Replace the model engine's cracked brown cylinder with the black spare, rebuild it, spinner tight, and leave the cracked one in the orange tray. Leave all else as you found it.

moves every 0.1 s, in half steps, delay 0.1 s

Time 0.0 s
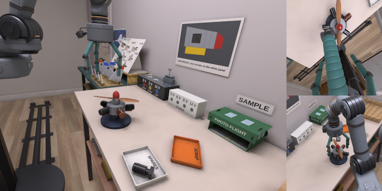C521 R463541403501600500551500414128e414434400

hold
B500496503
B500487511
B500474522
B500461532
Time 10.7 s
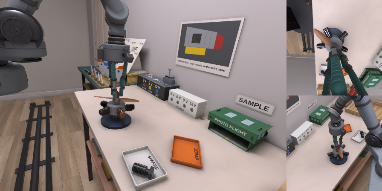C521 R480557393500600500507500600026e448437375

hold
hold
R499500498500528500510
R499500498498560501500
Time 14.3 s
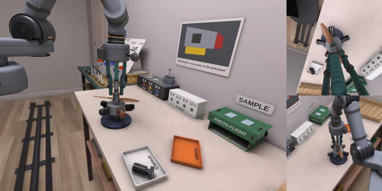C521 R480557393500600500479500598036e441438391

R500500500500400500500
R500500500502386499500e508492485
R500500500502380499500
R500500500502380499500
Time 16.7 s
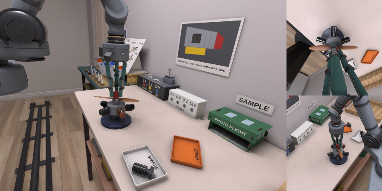C521 R480556393500600500573499568026e447437376

R499500498498380501500
R499500498500388500500
R499500498500428500500
hold
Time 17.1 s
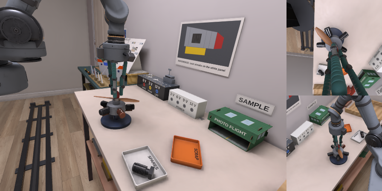C521 R480556393500600500500500600026e447437374

hold
hold
R499500498498536501510
R499500498498574501500
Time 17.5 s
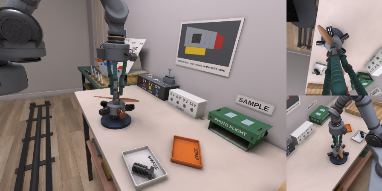C521 R480556393500600500497500600026e447437374

R499500498498600501500
R500500500500614500500
R501500502500620500500
R501500502498620501500
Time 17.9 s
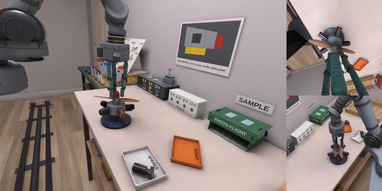C521 R480556393500600500567500574036e447437376

R500500500498620501500
R500500500498620501500
R500500500499620498500
R500500500499620498500
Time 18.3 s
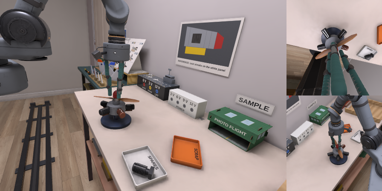C521 R480556393499600500600501494036e447436378

R501498502500620500500e497500505
R500500500498620501500
R500500500498620501500
R499500502500620500500
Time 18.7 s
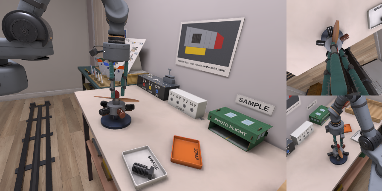C521 R480556393500600500557500418036e446436380

R501500502500620500500
R499500498498620501500
R500500500498620501500
R501500502498620499500
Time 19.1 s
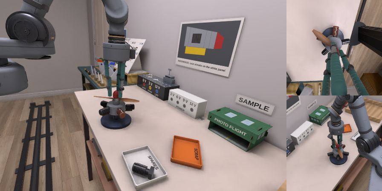C521 R480556393499600500472500404036e445436383

R500500500498620499500
R500500500498620499500
R500500500500620500500
R500500500500620500500
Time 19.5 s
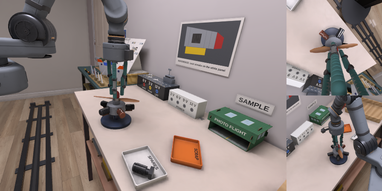C521 R480556393500600500407500462036e444436386

R500500500498620501500
R500500500498620501500
R500500500498620501500
R500500500498620499500
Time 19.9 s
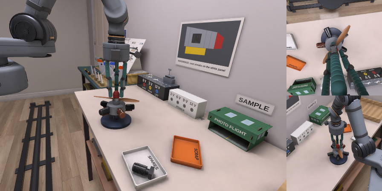C521 R480556393500600501413500549036e443437388

R500500500498620499500
R501500502498612501500
R501500502500570500500
R500500500500526500500
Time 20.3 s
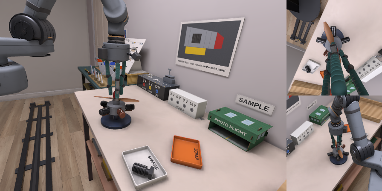C521 R480556393500600500477500597036e441438391

hold
hold
R500500500500462500464
R500500500500424500500
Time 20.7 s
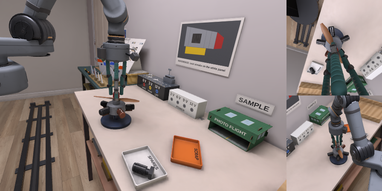C521 R480556393500600500479500598036e441438391

R500500500500398500500e509494487
R500500500500386500500
R499500498502382499500
R499500498502380499500
